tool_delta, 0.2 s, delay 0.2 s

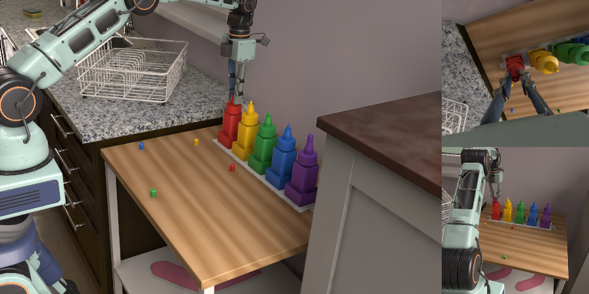R 69 532 1379, 0 100 0, 51 0 -86, 22. Base. Camera 700, 2 46 89, 100 -5 0

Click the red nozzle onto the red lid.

R499500504500499500478 B500500500
